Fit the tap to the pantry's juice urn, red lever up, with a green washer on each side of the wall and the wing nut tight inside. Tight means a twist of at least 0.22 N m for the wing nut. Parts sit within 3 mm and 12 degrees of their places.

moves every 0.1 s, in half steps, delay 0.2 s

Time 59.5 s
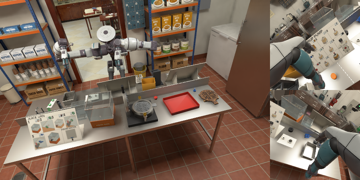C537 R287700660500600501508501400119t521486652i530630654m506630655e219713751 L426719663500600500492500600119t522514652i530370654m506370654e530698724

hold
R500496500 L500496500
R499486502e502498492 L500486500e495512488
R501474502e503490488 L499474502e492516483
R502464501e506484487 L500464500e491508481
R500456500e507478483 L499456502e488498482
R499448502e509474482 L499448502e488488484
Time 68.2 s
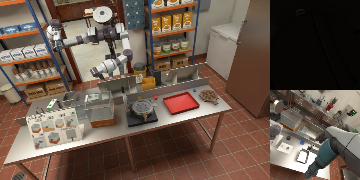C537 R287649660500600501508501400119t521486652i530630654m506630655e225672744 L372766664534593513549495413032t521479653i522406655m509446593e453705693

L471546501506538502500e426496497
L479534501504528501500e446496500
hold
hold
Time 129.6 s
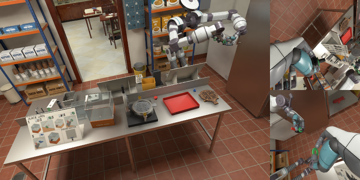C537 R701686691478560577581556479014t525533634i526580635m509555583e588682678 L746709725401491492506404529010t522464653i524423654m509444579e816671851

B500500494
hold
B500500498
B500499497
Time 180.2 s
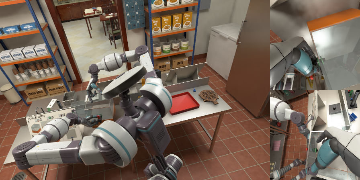C537 R390714520546560435417556493077t524492653i522625654m508554593e499648568 L390757499592501538499400504009t522463653i524423654m509444579e330685372

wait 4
R515470529508500502500t500505501i500493502
R530440558515500504500t500508501i500489502
R544426576521500508500t500511501i500487501e563466496
R553442574523500506500t500511500i500489500e564468494
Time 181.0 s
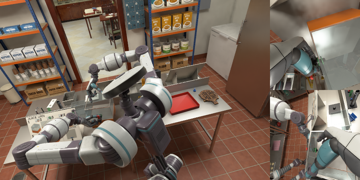C537 R391713522546561436417556493082t522488652i522628653m508554593e501647568 L390757499592501538499400504009t522463653i524423654m509444579e330685372

R561458574525500507500t500511500i500490500e574478495
R569470574525500507500t500510500i500490500e582490495
R575478576525498507500t500510500i500490500e585496494
R581488576525498507500t500511500i500490500e587506492
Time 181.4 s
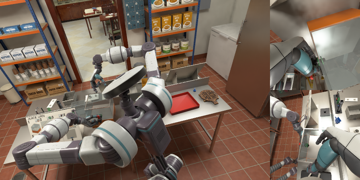C537 R401701537542572446414552502060t522502653i522611655m508554593e515641567 L390757499592501538499400504009t522463653i524423654m509444579e330685372

R581488576527500507500t500511500i500489500e587512490
R584490572527500507500t499510500i500489500e592520487
R586498566527500507500t500510500i501489500
R590508559525498507500t500509500i501489500e590554487
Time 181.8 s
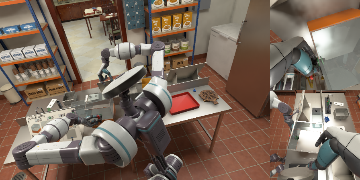C537 R417698554538583459412545511040t522515653i522598655m508554593e533642566 L390757499592501538499400504009t522463653i524423654m509444579e330685372

R594516550524498504500t500509500i500495500
R598526543524500504500t500505500
R600532537523500506500t500502499i500496499m500500499
R601534531523500506500t500499500i500498500m500501500
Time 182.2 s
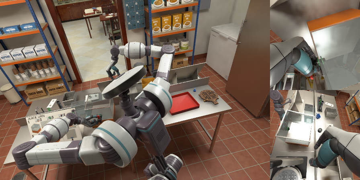C537 R435699567533591475409538518023t521527653i523585655m509554593e553652563 L390757499592501538499400504009t522463653i524423654m509444579e330685372

R602538529521500506500t500503500i500498500m500501500
R602538529522500504500m500500501
R601538531522500504500t500502500i500498500
R602538529521500506500t500504499i501494499m500500497
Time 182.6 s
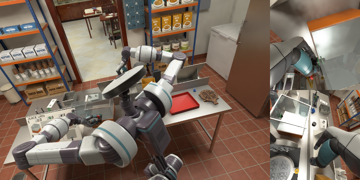C537 R455706574528595489408530524020t521529653i523584655m509555593e574667555 L390757499592501539499400504009t522463653i524423654m509444579e330685372

R602540527521500506500t500499500i500501500m500500499
R603538525521500506500t500501500i500502500m500500501
R603538523520500503500m500500502
R604538520515500504500e568570408
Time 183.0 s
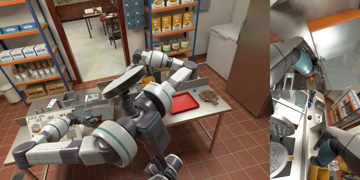C537 R476714581524597504407522528014t522533653i523580654m509555591e592682541 L390757499592501539499400504009t522463653i524423654m509444579e330685372

R606538516512500503500e560570406
R606538514510500503500e554564405
R607538512512500501500e546558405
R607538512512500501500e543554402
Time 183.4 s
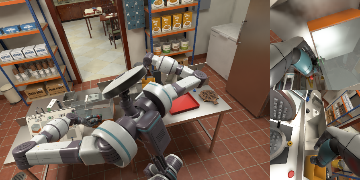C537 R497722586520597515406515530016t522533653i523583654m509555593e607697523 L390757499592501539499400504009t522463653i524423654m509444579e330685372

R607536512510500503500e536550404
R607536512510500503500e529544406
R607538512510500503500e525542407
R607538512512500501500e520538410
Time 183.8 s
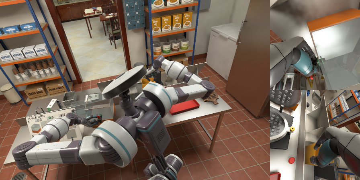C537 R519729589518596523406511531016t522533653i523583654m509555593e616708503 L390757499592501539499400504009t522463653i524423654m509444579e330685372

R607540512512500501500e514536415
R607538512510500503500e509536420
R607536512510502503500e506532425
R607538512510502503500e501530434
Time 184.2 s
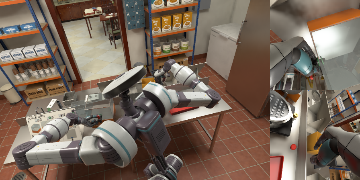C537 R540737592517594530405507531016t522533653i523583655m509555593e620716484 L390757499592501539499400504009t522463653i524423654m509444579e330685372

R607540512512500503500e500526438
R606538514512500503500e513490443
R606538514
R606536516504500499500
